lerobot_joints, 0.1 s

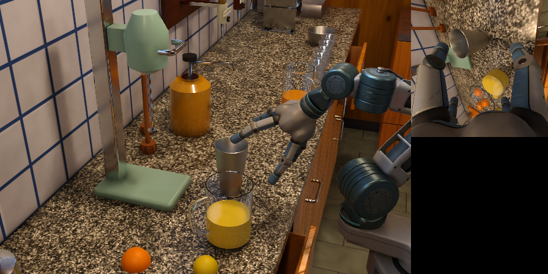R joints 46 -40 -52 134 41 58 -136, 368 -282 204, 46 -40 -79, 15 91 -38, 160, tips 0 -93 158, 93 0 158, 0 93 158, -93 0 158. Torso joints 539. Camera 826 715 834, -25 -84 -48, -96 29 -1
{"j1.pos": 46.2, "j2.pos": -39.9, "j3.pos": -51.6, "j4.pos": 134.5, "j5.pos": 40.9, "j6.pos": 57.9, "j7.pos": -135.6, "grip.pos": 100, "thumb_x.pos": 0.0, "thumb_y.pos": -93.3, "thumb_z.pos": 157.5, "index_x.pos": 93.2, "index_y.pos": 0.0, "index_z.pos": 157.6, "middle_x.pos": 0.0, "middle_y.pos": 93.2, "middle_z.pos": 157.6, "ring_x.pos": -93.2, "ring_y.pos": 0.0, "ring_z.pos": 157.6, "t1.pos": 539.1}

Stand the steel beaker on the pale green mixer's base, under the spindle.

{"j1.pos": 52.9, "j2.pos": -44.4, "j3.pos": -52.6, "j4.pos": 144.4, "j5.pos": 36.0, "j6.pos": 42.9, "j7.pos": -130.0, "grip.pos": 100, "thumb_x.pos": 0.0, "thumb_y.pos": -93.3, "thumb_z.pos": 157.6, "index_x.pos": 93.1, "index_y.pos": 0.0, "index_z.pos": 157.6, "middle_x.pos": 0.0, "middle_y.pos": 93.1, "middle_z.pos": 157.6, "ring_x.pos": -93.1, "ring_y.pos": 0.0, "ring_z.pos": 157.6, "t1.pos": 540.8}
